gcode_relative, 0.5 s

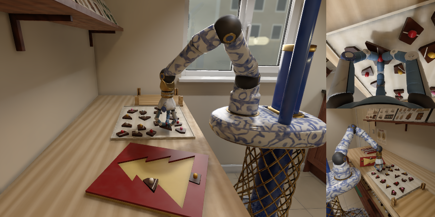R 448 8 41, 0 1 -100, 72 -69 -1, 10, tips 0 -13 132, 11 6 133, -11 7 132. Base. Camera 525 908 435, -6 -95 -32, -100 6 2

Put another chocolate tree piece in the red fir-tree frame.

G91 G1 X-0.2 Y115.1 Z20.9 A-0.1 B0.3 C-4.6 S0.0
M100 (index) -1.0 -1.2 -0.7
M100 (middle) 1.6 -1.1 -1.5
